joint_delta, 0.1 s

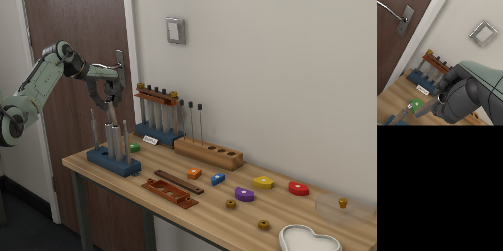R joints -39 20 92 -24 -70 30, 635 363 199, 20 3 -98, 97 15 20, 16, tips 19 38 148, 31 72 150, 9 74 150, -13 52 68. Torso joints 759. Base. Camera -97 -1155 749, 53 77 -36, 81 -58 -5

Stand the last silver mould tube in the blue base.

R496494510532443495485t501518494i499492497m500490496r500500500 B500500500
